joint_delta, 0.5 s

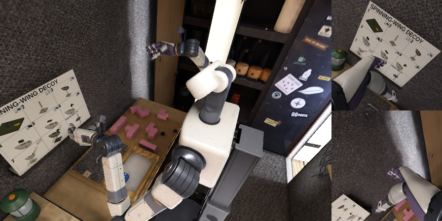R joints 74 74 -18 137 -114 92 -56, 453 -278 1432, 72 57 -40, 63 -78 3, 96, tips 15 -12 123, 21 106 124, 4 106 125, -13 107 122, -28 104 102. L joints 26 21 -14 135 13 -79 96, 559 142 1220, 60 -72 -35, -77 -64 -2, 96, tips 15 12 123, 21 -106 124, 4 -106 125, -13 -107 122, -28 -104 102. Torso joints 791. Base. Camera 16 556 1841, 27 -71 -65, -91 -41 7

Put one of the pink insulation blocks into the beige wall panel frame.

R517484489501494518503500 L496504507500508505499500 B500520500
